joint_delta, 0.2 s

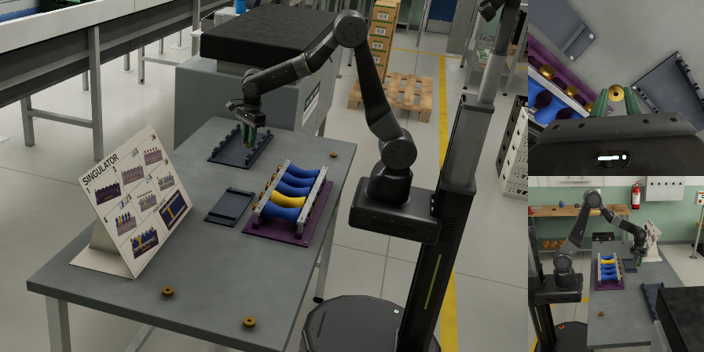R joints -11 37 83 0 60 -44, 572 31 143, 0 0 -100, 81 -58 0, 29. Torso joints 484. Base. Camera 82 1790 916, 21 -87 -44, -96 -28 9

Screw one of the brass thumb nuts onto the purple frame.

R513459570500472402471 B500500500
